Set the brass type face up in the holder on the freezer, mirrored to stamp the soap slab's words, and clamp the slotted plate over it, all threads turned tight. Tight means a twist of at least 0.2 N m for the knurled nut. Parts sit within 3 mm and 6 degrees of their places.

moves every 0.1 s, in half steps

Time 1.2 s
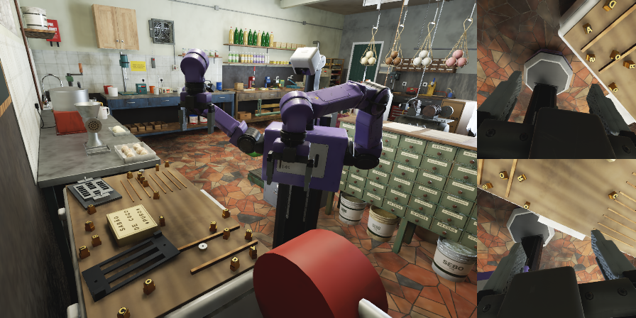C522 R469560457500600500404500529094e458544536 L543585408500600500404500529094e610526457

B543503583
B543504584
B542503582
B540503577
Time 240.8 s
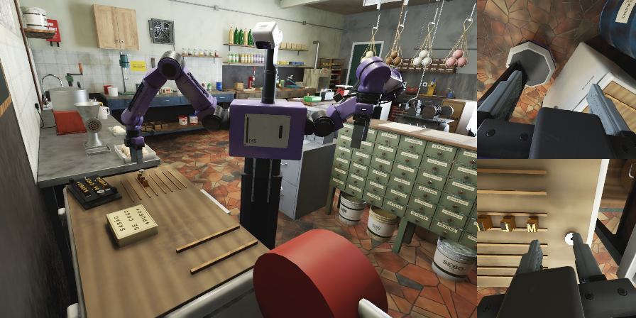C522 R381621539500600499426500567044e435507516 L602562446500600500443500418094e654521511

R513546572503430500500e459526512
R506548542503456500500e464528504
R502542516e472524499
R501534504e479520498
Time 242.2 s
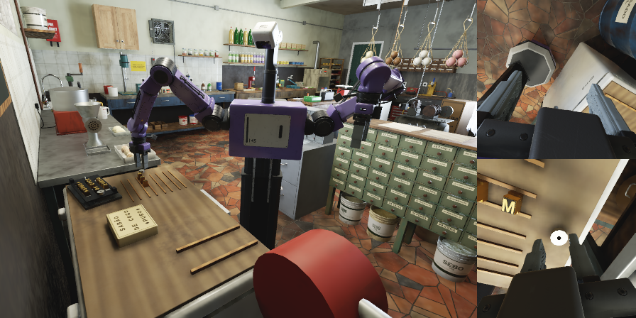C522 R382633549500600500409500542035e426514518 L602562446500600500443500418094e654520511

R494534502
R497532500
R500526500
R500516500
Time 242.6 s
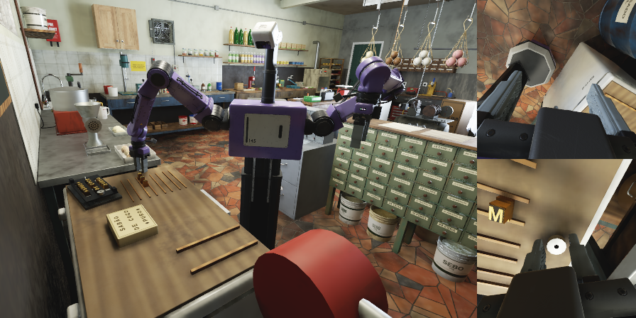C522 R381637549500600500410500543035e423516519 L602562446500600500443500418094e654520511

R500508500
R500504500
hold
hold
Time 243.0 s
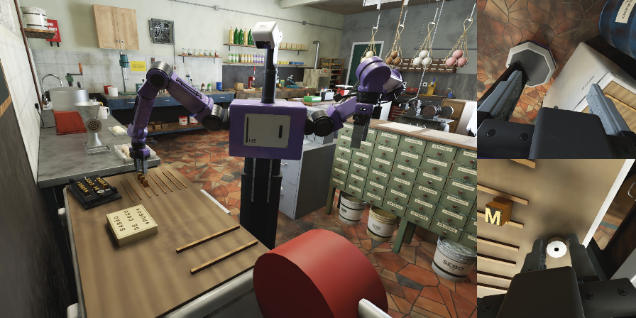C522 R381639549500600500410500543035e422517520 L602562446500600500443500418094e654520511

R500500500500500500465
hold
hold
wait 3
R500476500
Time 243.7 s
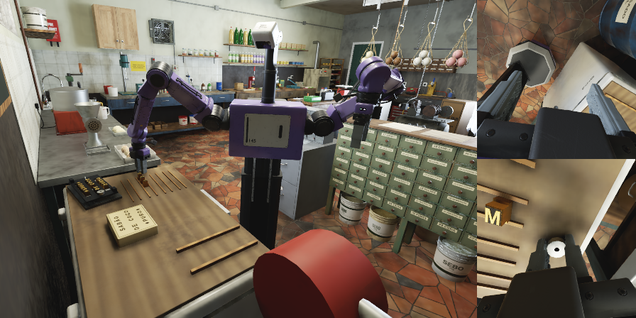C522 R381639549500600500410500543025e422517520 L602562446500600500443500418094e654520511

R500448500
R495408496500492500500e551460475
R485384486499478498500e561456472
R452394461500446500500e545470480
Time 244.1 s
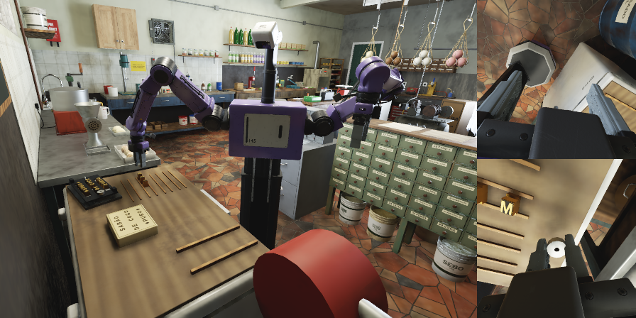C522 R380628548499600500408499540025e429512517 L602562446500600500443500418094e654520511

R416424433500414500500e514492492
R393460415500388500500e482512506
R384484409500374500500e462526516
R386496410500368500500e453534524
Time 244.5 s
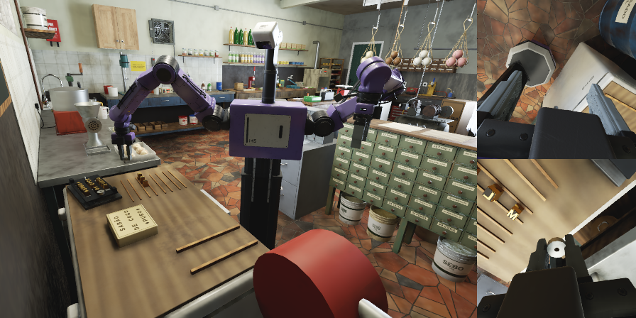C522 R366618536500600500401500486025e429512516 L602562446500600500443500418094e654520511

R390498412498366501500e449542528
R392498411498366501500
R391500409498368501500
R391506409498378501500
